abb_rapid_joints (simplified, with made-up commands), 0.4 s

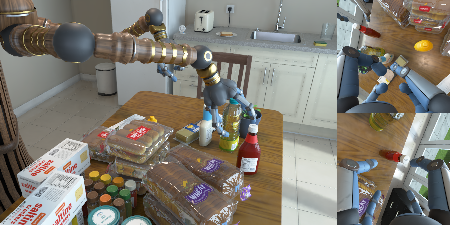R joints 77 101 -104 88 82 -50 84, 761 -707 281, 48 -19 -86, 29 -89 36, 128, tips 0 -73 179, 74 0 179, 0 74 179, -73 1 179. L joints -13 67 -48 77 54 -91 85, 682 -361 339, 15 -47 -87, -97 -25 -3, 15, tips 0 0 178, 35 0 132, 0 -35 132, -34 0 132. Torso joints 326. Camera 100 -1488 817, 39 80 -46, 90 -44 1
T_ROB_R: MoveAbsJ [77.5,100.9,-104.3,87.9,82.5,-50.0,83.8], v10, fine, tool0;
T_ROB_R: g_MoveTo 127.8;
T_ROB_R: Set_thumb [0.0,-73.5,179.1];
T_ROB_R: Set_index [73.6,-0.2,179.2];
T_ROB_R: Set_middle [0.2,74.0,178.9];
T_ROB_R: Set_ring [-73.4,0.6,179.0];
T_ROB_L: MoveAbsJ [-13.4,67.5,-48.2,77.1,53.7,-91.3,85.3], v10, fine, tool0;
T_ROB_L: g_MoveTo 15.1;
T_ROB_L: Set_thumb [0.0,0.2,178.5];
T_ROB_L: Set_index [34.6,-0.2,132.3];
T_ROB_L: Set_middle [0.0,-34.5,131.9];
T_ROB_L: Set_ring [-34.2,-0.3,132.1];
Set_torso [325.5];

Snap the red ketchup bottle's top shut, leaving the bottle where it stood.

T_ROB_R: MoveAbsJ [77.7,101.4,-103.9,87.7,83.5,-50.4,83.1], v20, fine, tool0;
T_ROB_R: g_MoveTo 127.7;
T_ROB_R: Set_thumb [0.0,-73.4,179.2];
T_ROB_R: Set_index [74.4,-0.6,179.0];
T_ROB_R: Set_middle [0.3,74.4,178.8];
T_ROB_R: Set_ring [-73.8,0.5,179.0];
T_ROB_L: g_MoveTo 15.3;
T_ROB_L: Set_index [34.7,-0.2,132.2];
T_ROB_L: Set_middle [0.1,-34.6,131.8];
T_ROB_L: Set_ring [-34.5,-0.4,131.9];
